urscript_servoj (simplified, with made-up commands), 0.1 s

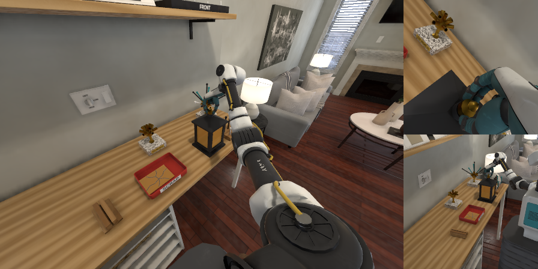R joints 62 40 64 49 -100 -35, 566 -501 257, 0 0 -100, 91 42 0, 21, tips 15 28 124, 24 65 125, 6 64 124, -10 40 63, -21 40 57. Torso joints 410. Base. Head -37 38. Camera 65 -58 625, 62 -47 -62, -61 -80 0
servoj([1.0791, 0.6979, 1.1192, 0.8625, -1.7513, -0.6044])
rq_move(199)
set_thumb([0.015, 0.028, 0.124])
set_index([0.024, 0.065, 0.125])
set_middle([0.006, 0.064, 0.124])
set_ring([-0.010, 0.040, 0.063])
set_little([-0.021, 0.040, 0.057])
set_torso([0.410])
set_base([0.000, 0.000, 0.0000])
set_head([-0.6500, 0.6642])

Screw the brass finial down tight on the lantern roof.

servoj([0.9489, 0.6905, 1.3307, 0.6987, -1.6845, -0.2139])
rq_move(239)
set_thumb([0.019, 0.060, 0.111])
set_index([0.021, 0.048, 0.120])
set_middle([0.005, 0.050, 0.118])
set_ring([-0.010, 0.040, 0.060])
set_little([-0.020, 0.040, 0.056])
set_base([0.000, 0.000, 0.0003])
